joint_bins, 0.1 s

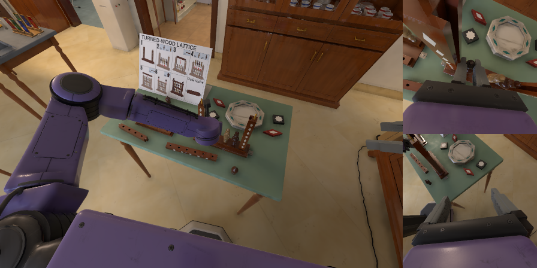R joints 126 97 61 97 98 82 -77, 495 -452 286, 45 54 -71, 76 -65 0, 94. L joints 97 26 61 109 18 79 83, 557 62 125, 69 2 -73, 4 -100 1, 19. Torso joints 752. Base. Camera 120 14 696, 55 11 -83, 20 -98 0

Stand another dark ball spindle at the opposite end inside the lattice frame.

128 128 128 128 128 128 128 255 127 127 127 127 128 129 127 0 128 128 128 128
